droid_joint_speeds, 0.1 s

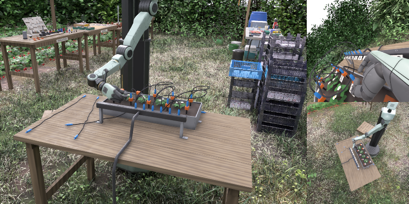R joints 68 37 36 73 -88 -31, 510 -400 899, 40 84 -38, 91 -42 1, 11, tips 22 35 129, 23 77 130, 8 53 89, -13 49 79. Torso joints 685. Base. Camera 1912 -1122 1507, -78 51 -38, 54 84 3

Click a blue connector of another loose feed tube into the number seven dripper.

[0.15, -0.37, 0.99, 0.02, 0.13, 0.67, 0.92, -0.009, -0.053, 0.008, -0.009, 0.031, 0.021, -0.010, 0.004, 0.025, 0.000, 0.000, 0.030, 0.000, 0.000, 0.000, 0.00]
